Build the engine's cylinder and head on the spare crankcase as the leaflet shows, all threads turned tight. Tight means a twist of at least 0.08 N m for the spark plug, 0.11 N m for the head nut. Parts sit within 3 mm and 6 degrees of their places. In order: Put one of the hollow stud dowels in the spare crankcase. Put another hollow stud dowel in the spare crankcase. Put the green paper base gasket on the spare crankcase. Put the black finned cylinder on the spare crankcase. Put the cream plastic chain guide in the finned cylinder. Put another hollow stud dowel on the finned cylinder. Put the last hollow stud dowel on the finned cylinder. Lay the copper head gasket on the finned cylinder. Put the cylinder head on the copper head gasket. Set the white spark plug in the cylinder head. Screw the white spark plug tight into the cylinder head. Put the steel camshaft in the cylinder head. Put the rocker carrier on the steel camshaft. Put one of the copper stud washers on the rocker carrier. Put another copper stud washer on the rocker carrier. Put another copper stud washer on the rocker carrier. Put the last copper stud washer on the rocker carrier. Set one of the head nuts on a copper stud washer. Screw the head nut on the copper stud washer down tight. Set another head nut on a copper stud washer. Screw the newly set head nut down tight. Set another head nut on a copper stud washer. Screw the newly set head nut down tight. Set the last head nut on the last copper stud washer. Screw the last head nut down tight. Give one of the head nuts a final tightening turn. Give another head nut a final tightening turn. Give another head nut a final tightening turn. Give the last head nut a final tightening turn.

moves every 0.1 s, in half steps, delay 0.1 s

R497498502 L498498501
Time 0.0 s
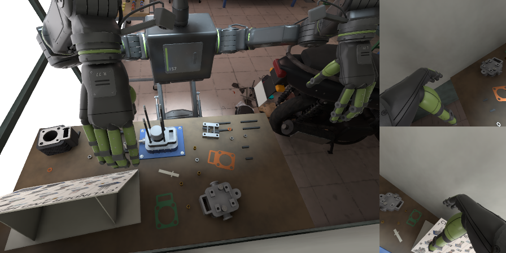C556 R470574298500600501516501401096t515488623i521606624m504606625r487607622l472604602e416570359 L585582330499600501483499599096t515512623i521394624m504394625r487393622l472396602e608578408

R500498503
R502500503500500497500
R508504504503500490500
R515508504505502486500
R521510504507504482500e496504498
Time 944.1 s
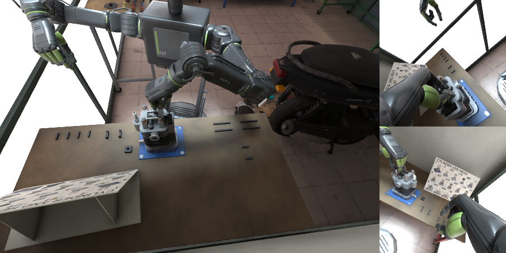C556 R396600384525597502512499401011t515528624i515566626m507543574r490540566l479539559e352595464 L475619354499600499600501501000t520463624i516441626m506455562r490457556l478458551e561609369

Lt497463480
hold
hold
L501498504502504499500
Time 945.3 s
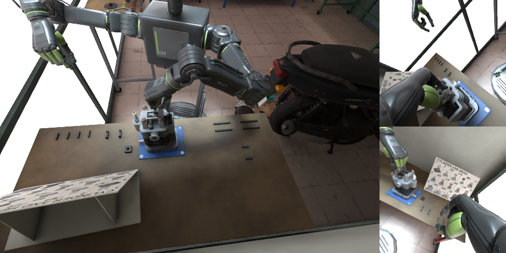C556 R396600384525597502512499401011t515528624i515566626m507543574r490540566l479539559e352595464 L475619354500600500599500486000t520463624i516441626m506455562r490457556l478458551e558610368

hold
Lt496480492i504523490
Lt501500500i500501500
L502498503t500502500i499498500
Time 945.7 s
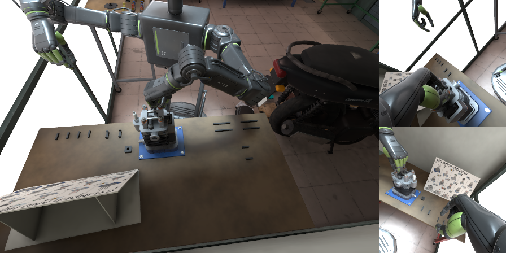C556 R396600384525597502512499401011t515528624i515566626m507543574r490540566l479539559e352595464 L475619354499600500599501486001t519464624i517441626m506455562r490457556l478458551e558610368

Lt500503500i499496500
Lt498507500i499494499m500500502r500501502l500501501
Lt496507500i499494499m500503504r500500504l500500503
Lt496504500i499497499m500500506r500501505l500501504
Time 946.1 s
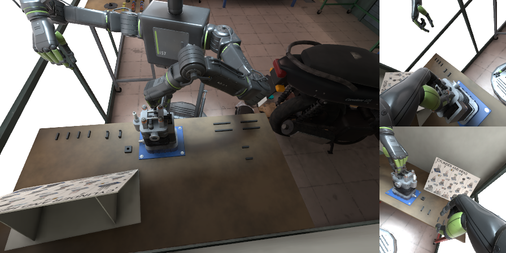C556 R396599384525597502512499401011t515528624i515566626m507543574r490540566l479539559e352595464 L475619354500600500599500485009t519469624i516436626m506455563r490457557l478459552e558610368

Lm500502505r500503505
Li500501500m500500506r500503504l501502505
Lm500500505r500502503
Lm500499504r500500502
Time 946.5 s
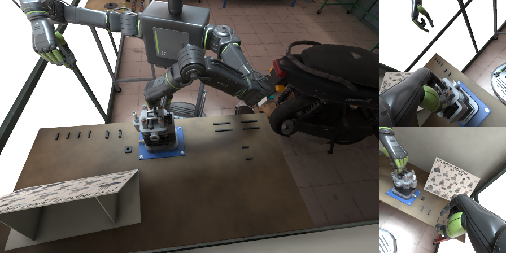C556 R396600384525597502512499401011t515528624i515566626m507543574r490540566l479539559e352595463 L475619354500600500599500485012t516472624i515433625m506457570r490460563l478460557e558610368

Lt499500500i500501500m500500502r500500502l500500502
Lm500500502
Lr500500502
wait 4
L503492500t500501500
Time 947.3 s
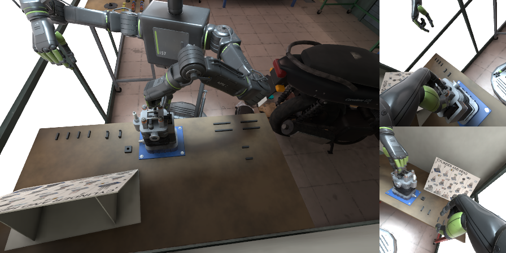C556 R396600384525597502512499401011t515528624i515566626m507543574r490540566l479539559e352595463 L475619354500600500599500485012t515472624i515434625m507457574r490460566l478461560e558610368

L502484503
L502470503
L501462502e494472499
L501464502
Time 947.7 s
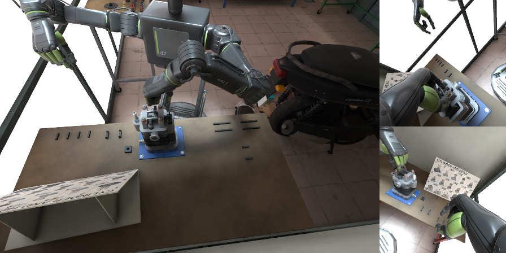C556 R396600384525597502512499401011t515528624i515566626m507543574r490540566l479539559e352595463 L475614354500600500599500485013t515473624i515434625m507457574r490460566l478461560e557608368

L504474502
L504486502
hold
hold
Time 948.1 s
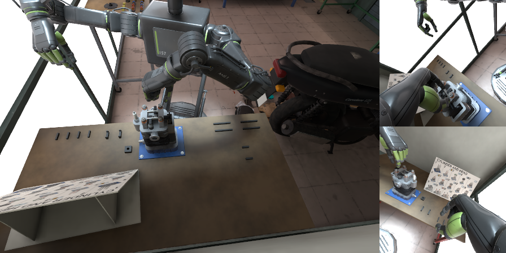C556 R396600384525597502512499401011t515528624i515566626m507543574r490540566l479539559e352595463 L475610354500600500599500485013t515473624i515434625m507457574r490460566l478461560e556604368

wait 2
L503498498500494500500
L504498492500486500500
L505500486500476500500
L505500484500470500500
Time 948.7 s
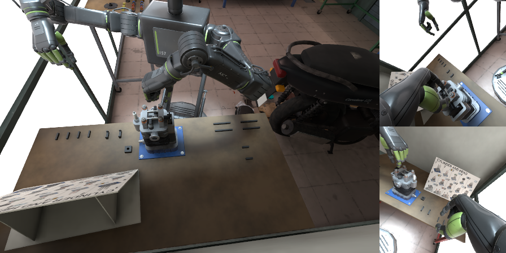C556 R396600384525597502512499401011t515528624i515566626m507543574r490540566l479539559e352595463 L475610353500600500600500490013t515473624i515434625m507457574r490460566l478461560e557604368

L505500484498468501500
L505500484498466501500
L506500481500464503500
L506500481501464502500
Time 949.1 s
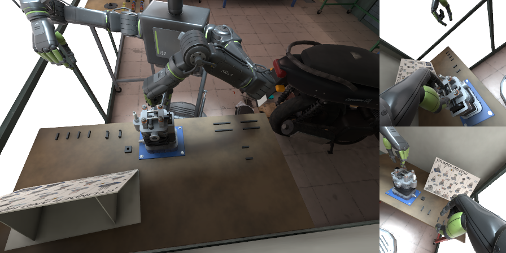C556 R396600384525597502512499401011t515528624i515566626m507543574r490540566l479539559e352595463 L475611349500600500599500514013t515473624i515434625m507457574r490460566l478461560e559603369

L506500481500464500500
L504500482498466501500
L505502484498468501500
L505502484500468500500
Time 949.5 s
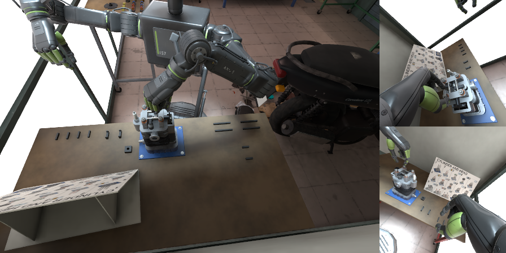C556 R396600384525597502512499401011t515528624i515566626m507543574r490540566l479539559e352595463 L476611345499600500592501540013t515473624i515434625m507457574r490460566l478461560e561602369

L505502486500474500500
L503502490500480500500
L504506492498488501500
L504510495
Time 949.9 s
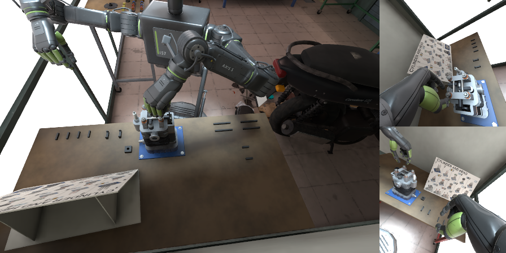C556 R396600384525597502512499401011t515528624i515566626m507543574r490540566l479539559e352595463 L476612342499600500582501557013t515473624i515434625m507457574r490460566l478461560e561601369

L505508496
L504502499500500500500
L503498500
hold
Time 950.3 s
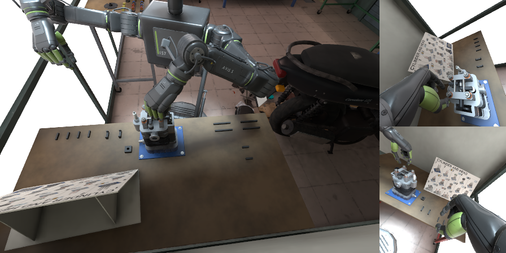C556 R396600384525597502512499401011t515528624i515566626m507543574r490540566l479539559e352595463 L477614340499600499581501559013t515473624i515434625m507457574r490460566l478461560e562602370

hold
L501502502500494500500
L501506502500488500500
L502512503500482500500e504494502
L502514503502478499500
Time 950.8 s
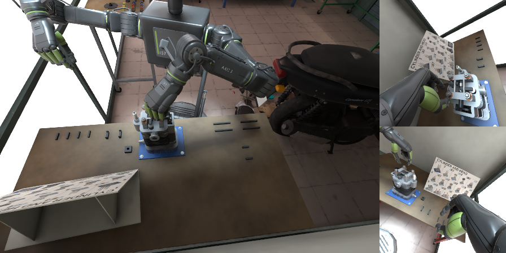C556 R396600384525597502512499401011t515528624i515566626m507543574r490540566l479539559e352595463 L476615340499600499578501562013t515473624i515434625m507457574r490460566l478461560e562602370

L502512503500480500500
L501510502500484500500
L503508500499488498500
L501504502500492500500
